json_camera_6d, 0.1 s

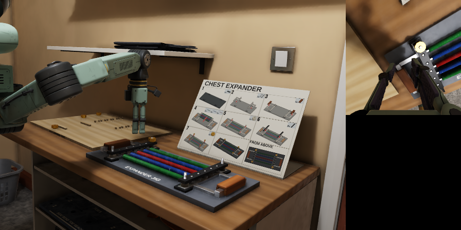R -131 44 1152, -4 98 19, 31 19 -93, 39. Base. Camera 354, 5 -98 -19
{"arm": {"position": [-0.131, 0.044, 1.152], "rotation": [0.951, -0.017, 0.308, 0.306, 0.189, -0.933], "gripper": 0.039}, "base": [0.000, 0.000, 0.000]}

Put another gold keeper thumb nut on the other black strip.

{"arm": {"position": [-0.170, 0.048, 1.193], "rotation": [0.919, -0.025, 0.393, 0.391, 0.191, -0.901], "gripper": 0.039}, "base": [0.000, 0.000, 0.000]}
